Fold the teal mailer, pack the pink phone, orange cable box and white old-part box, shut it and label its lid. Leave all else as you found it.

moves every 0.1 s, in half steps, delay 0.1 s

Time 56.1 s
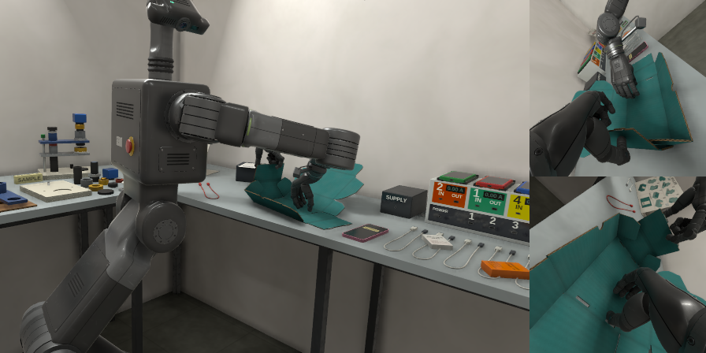C511 R544595599521597514438502578036t515521624i521572626m504573625r488573622l472575609e550531501 L513569629519598506414514548030t516484607i516423607m506456574r490460566l478461560e411550650

L461520554
Ri502512501 L465530550t501500500
L465532552
L465520548502498504500
L476472535504492508500
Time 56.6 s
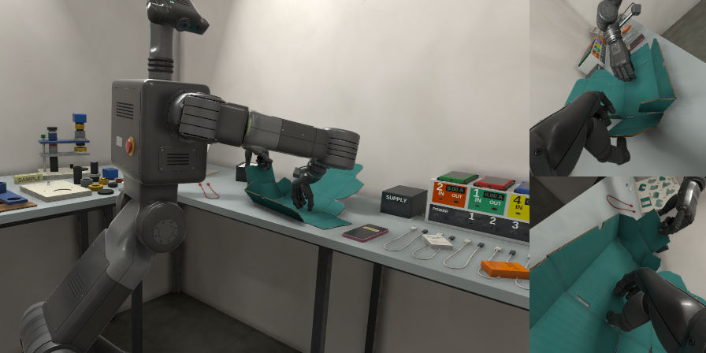C511 R544595599521597514438502578036t515521624i521572625m504573625r488573622l472575609e550531501 L502575645519598505414514548029t516484607i516423607m506456574r490460566l478461560e399548650

L491424512503486512500e511460517
L518414471505482512500
L536436430505482514500
L542468402505484514500
L534490394505484512500
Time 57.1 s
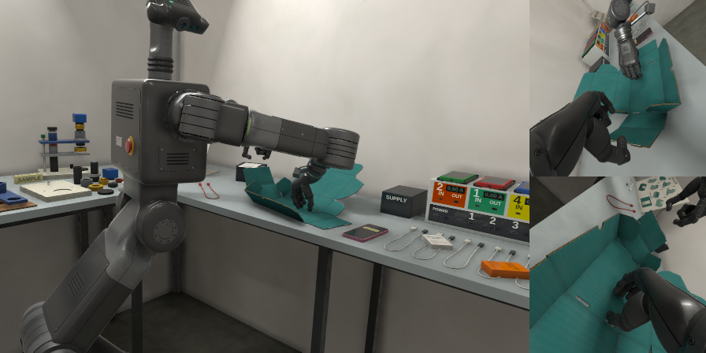C511 R544595600521597514438503578036t515521624i521572625m504573625r488573622l472575609e550531501 L502562643509599510408504538029t516484607i516423607m506456574r490460566l478461560e404542653

Ri501512501 L518516391505482512500
L502530394503482512500
L495534404503484512500
L495530420503488510500
L495522446502492508500
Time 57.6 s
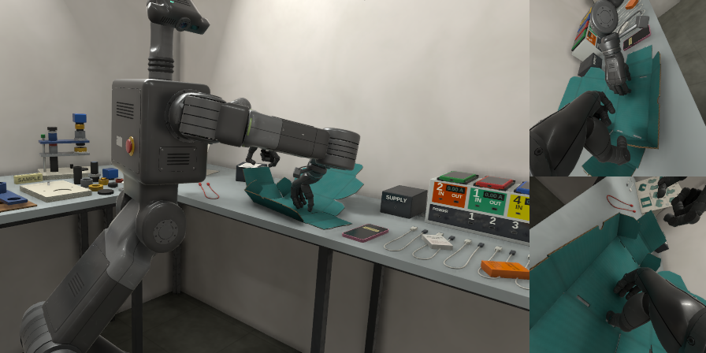C511 R544595599521597514437503578037t515521624i521573625m504573625r488573622l472575609e550531501 L505566616496599515403492524029t516484607i516423607m506456574r490460566l478461560e421546650

L498512470500494504500
Ri502511502 L499506488500498502500
hold
hold
hold
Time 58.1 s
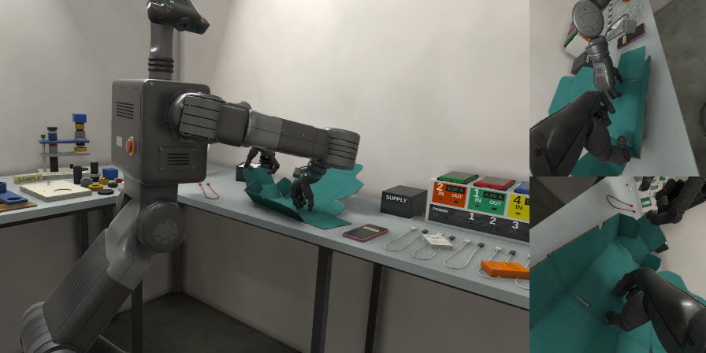C511 R544595599521597514437502578036t515521624i521573625m504573625r488573622l472575609e550531501 L504569608491598516403488519029t516484607i516423607m506456574r490460566l478461560e427548648

hold
hold
L500500502
L500500504
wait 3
Lt500500501i500499502
Lt501504508i500493510m499499511r500501505l501501501
Lt502513515i502483517m498488533r499499525l502503513
